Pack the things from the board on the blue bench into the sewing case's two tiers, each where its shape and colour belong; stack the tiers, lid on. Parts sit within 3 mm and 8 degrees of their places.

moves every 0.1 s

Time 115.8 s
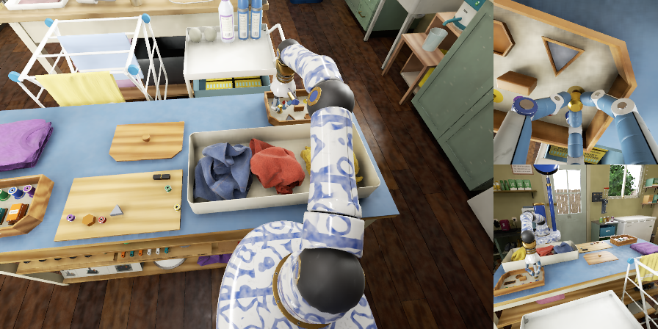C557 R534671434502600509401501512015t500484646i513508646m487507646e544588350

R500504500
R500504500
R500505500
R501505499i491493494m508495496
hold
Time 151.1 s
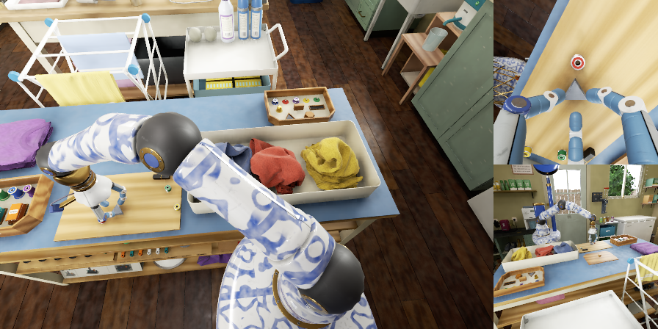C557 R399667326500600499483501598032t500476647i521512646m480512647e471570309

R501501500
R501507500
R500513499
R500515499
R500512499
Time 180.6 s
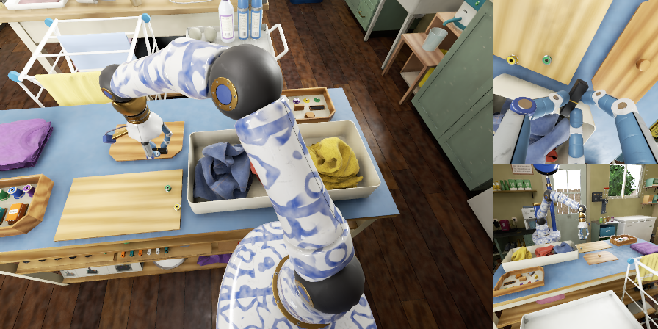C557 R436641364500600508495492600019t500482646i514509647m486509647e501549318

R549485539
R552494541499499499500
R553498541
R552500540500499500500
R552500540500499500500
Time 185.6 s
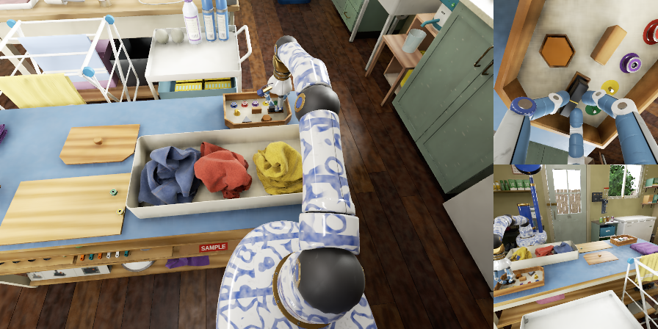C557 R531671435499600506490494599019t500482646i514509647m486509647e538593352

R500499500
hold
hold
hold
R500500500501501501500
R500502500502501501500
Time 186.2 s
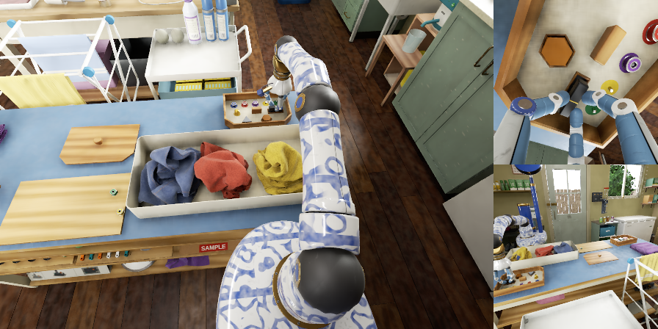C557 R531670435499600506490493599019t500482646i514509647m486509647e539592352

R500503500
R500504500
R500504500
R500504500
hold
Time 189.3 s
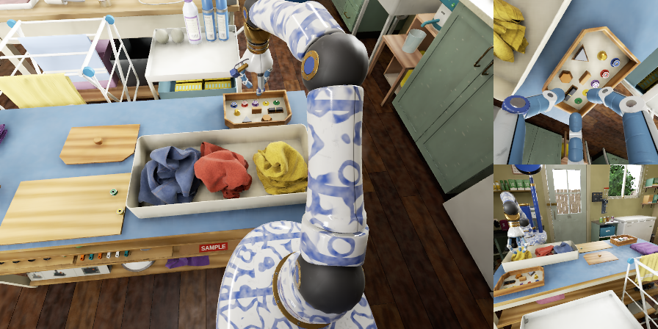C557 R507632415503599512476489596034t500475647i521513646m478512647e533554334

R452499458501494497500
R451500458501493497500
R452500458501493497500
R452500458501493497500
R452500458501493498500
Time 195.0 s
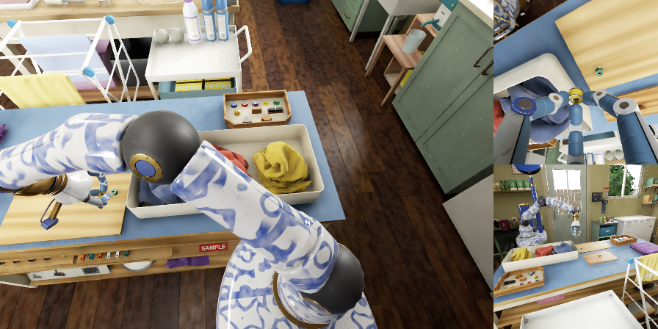C557 R402645328511594532433483573012t500483646i514509646m494503642e472560300

R525460524500495499500
R536475537500493499500
R542488543500491499500
R545496545500490499500
R545499545500489499500
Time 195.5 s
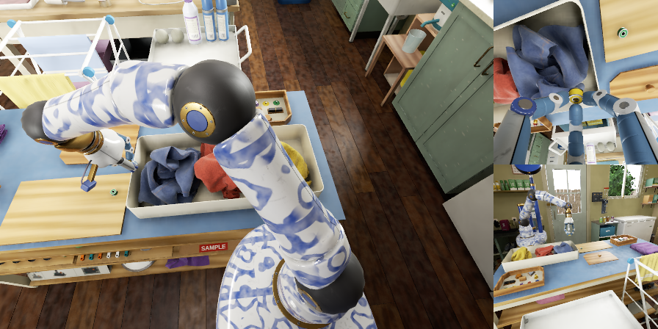C557 R422634348506594534423483561012t500483646i515509646m494503642e490547307

R545500545501488499500
R545500546501488499500
R546499546501487499500
R545499545500487499500
R546499545500487499500
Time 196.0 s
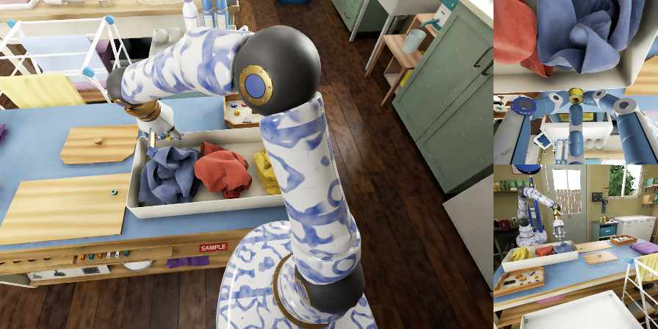C557 R446633372500594535411484542012t500483646i515509646m494503642e508540312

R546500546501486499500
R545500546501486500500e534501515
R545499546501486500500
R546500546501485499500i495489495
R545500545501485499500
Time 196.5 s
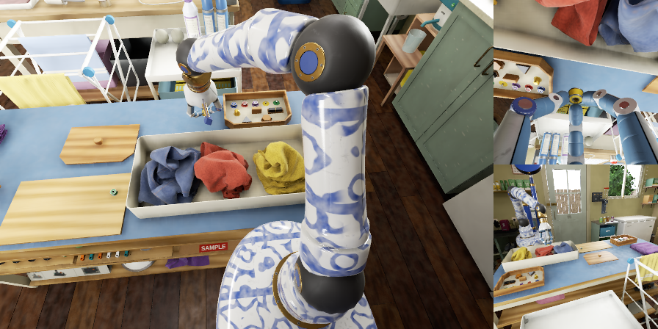C557 R470634395492594534403485517012t500483646i515509646m494503642e525541319

R545500545501486499500
R545499546501486500500
R545499546501485500500
R545500545502486499500
R545500546502486499500
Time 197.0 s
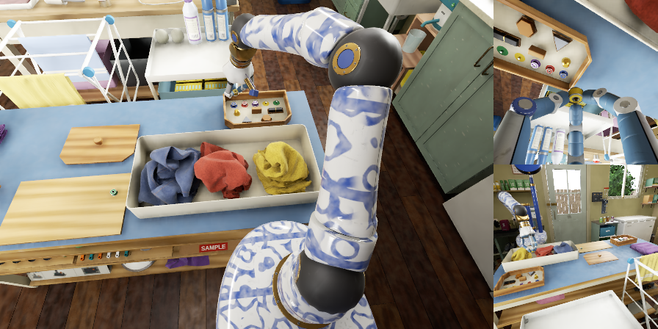C557 R493633418484593532401486492012t500483646i516508646m494503642e541551330

R546501546501487500500
R545506545501487500500i492491495
R543512544502488500500
R539525540502489499500
R534538535502489499500
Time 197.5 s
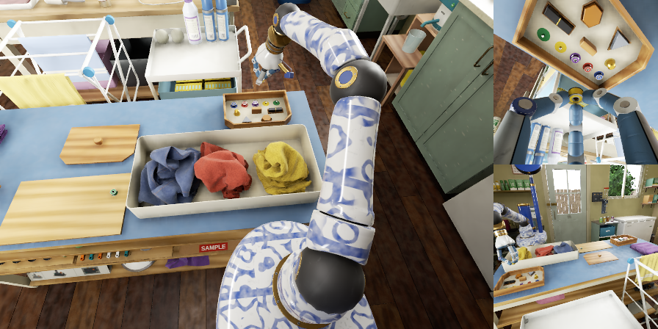C557 R515641440477593528406486470012t500483646i516508646m494503642e550572343

R523550525501490499500
R514555516501491500500
R507553508501494500500
R502546503501496500500
R500533501
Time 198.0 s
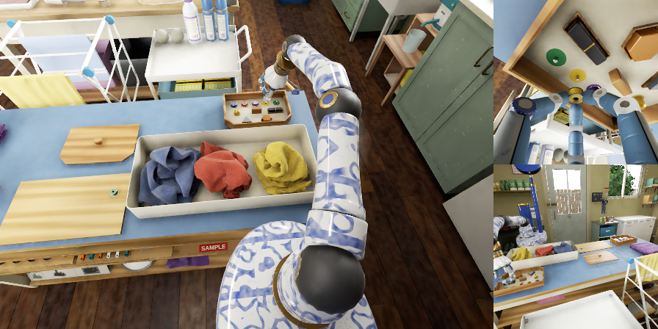C557 R521667446473593525410486459012t500483646i516508646m494503642e550594351

R499521500501500499500
R499510500
hold
hold
hold
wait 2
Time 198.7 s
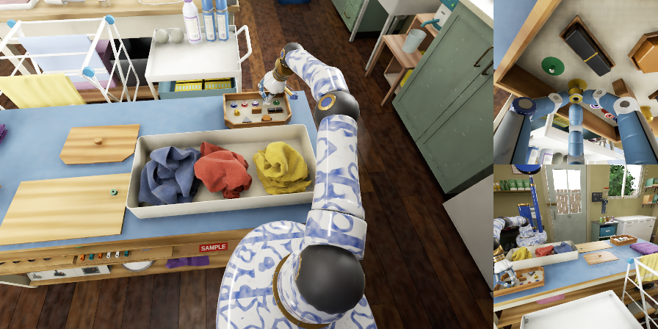C557 R520671446474593526410487459012t500483646i516508646m494503642e550596351

R500500501498500500500
R499500501496500500500
R498501501495500500500i492492495
R499501500495500500500
R499502500
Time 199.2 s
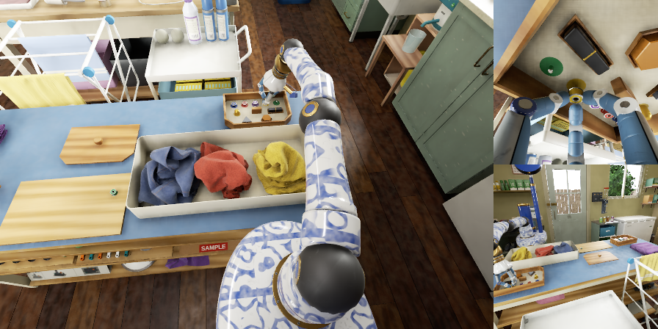C557 R520671446474594520410484460012t500483646i516509646m494503642e542603353

R499504500
R500504500500500500500
R500505500
R500505500
R500505500
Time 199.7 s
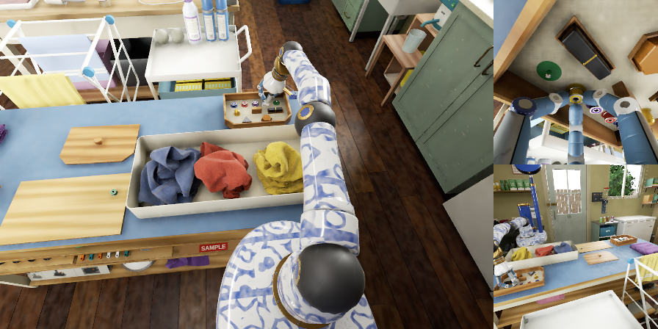C557 R520673446474595520410483460012t500483646i516509646m494503642e540606353

hold
hold
hold
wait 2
Rt500496499i502501499m496502502
Rt500497499
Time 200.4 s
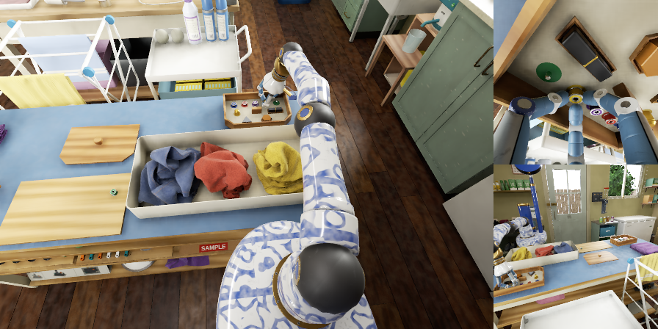C557 R520674446474595520410483460015t500481646i516509645m493504643e540606353

Rt500497499i503501499m497502502
Rt500496500i503501499
Rt500498501i504502501m499501502
Ri504503501m499501501
Ri502502502m498501502
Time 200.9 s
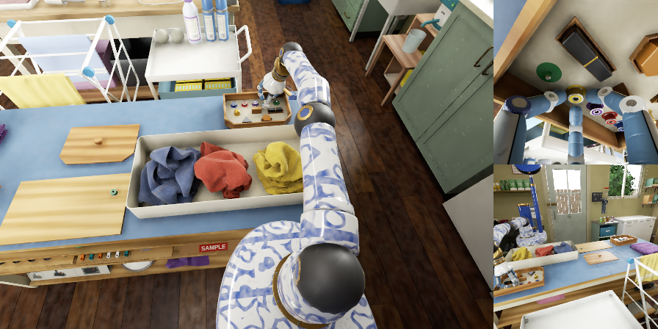C557 R520674446474595520410484460023t500478646i521512645m490506645e540606353

Rt500500501i501501501
hold
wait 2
R500499500
R500493500
R500486500
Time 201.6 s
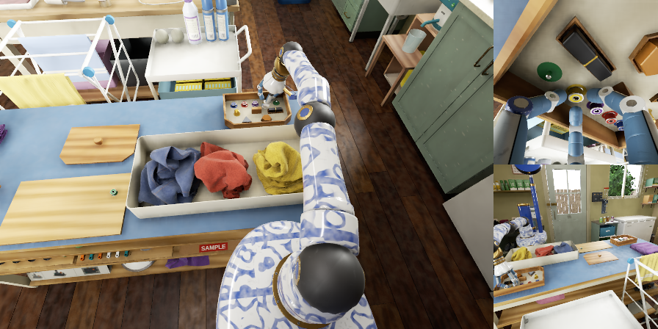C557 R520673446474595520410484460025t500478647i522513646m489507646e540606353

R500488499
hold
hold
hold
R500489500t500497499m490506500
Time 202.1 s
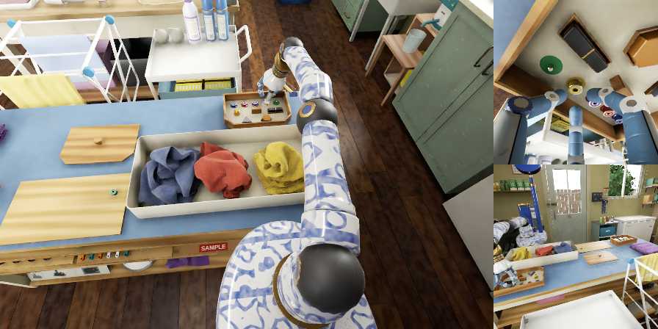C557 R520670446474595520410484460025t500478647i522513646m489507646e541604353

R500476500
R498460498500501500500t500498500m491505500
R494449495500502500500
R487445488500503500500e513457491
R478448481500504501500
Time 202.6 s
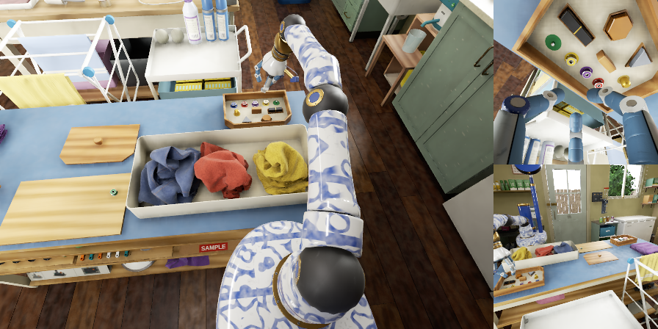C557 R517649444475595521409484463034t500475647i522513646m479513646e544590351

R467459473500504501500
R459471467499504500500
R454484463499505500500
R451492461499505501500
R451498459499505501500
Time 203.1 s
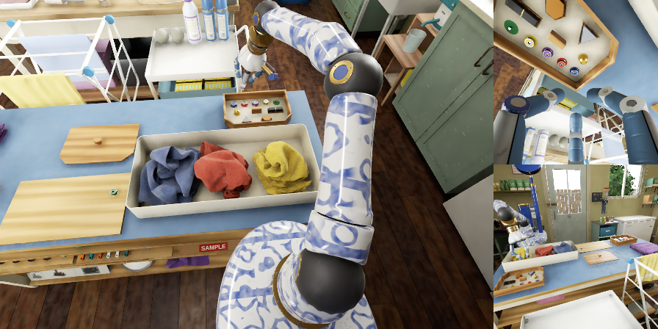C557 R496636428476594523406484471034t500475647i522513646m478513646e546566341

R450500460499505501500
R450500460500505500500
R451500460500506500500e479479487
R451499460500506500500e477482487
R451500461499506501500e473485487
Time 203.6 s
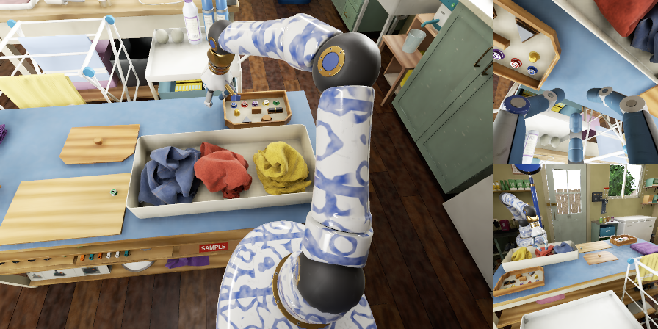C557 R471636408479594526403484481034t500475647i522513646m478513646e535553333

R451500461499506501500e470487487
R451500461499506500500
R451499461500506500500
R452499461500506500500
R452500461500506500500
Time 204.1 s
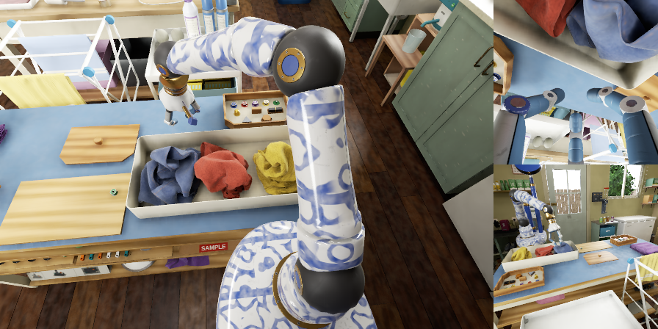C557 R445636388482594528402483492034t500475647i522513646m478513646e519548326

R451500460500506500500
R451500460500505500500
R451499461500505501500
R451500461500505501500
R451500461500505500500
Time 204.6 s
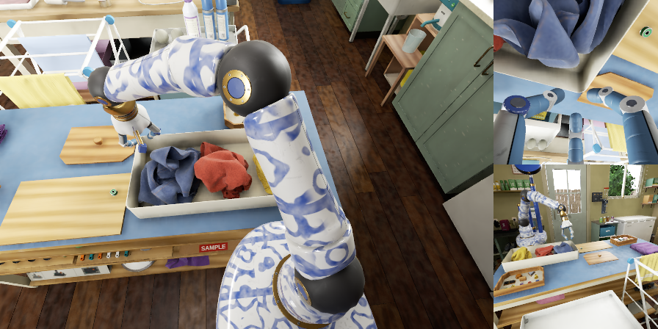C557 R420636368484594530402483502034t500475647i522513646m478513646e500549318

R452502461500505500500e463516489
R452506461500505500500
R454516463500505500500
R458526466500504500500
R469540475500503501500
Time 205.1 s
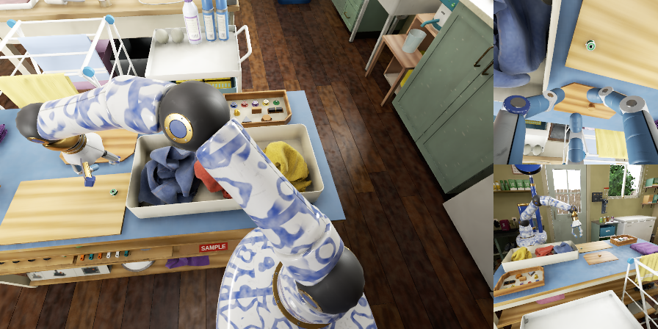C557 R396642349488594531402484510034t500475647i522513646m478513646e480560312

R481550485500503501500
R492549494
R497543498
R500531500
R501520500
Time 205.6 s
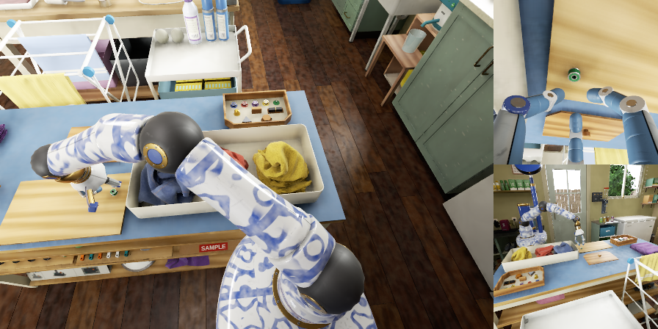C557 R390665344488594532402483513034t500475647i522513646m478513646e471572311

R501509500
R501503500
hold
hold
hold
hold
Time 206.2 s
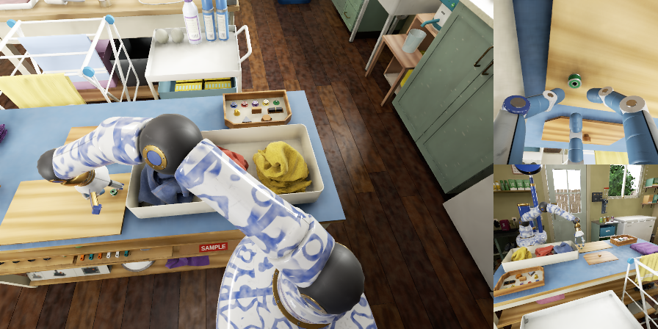C557 R390667344488594532402483513034t500475647i522513646m478513646e470573311

R501507500
R501515501
R501517500
R501513500
hold
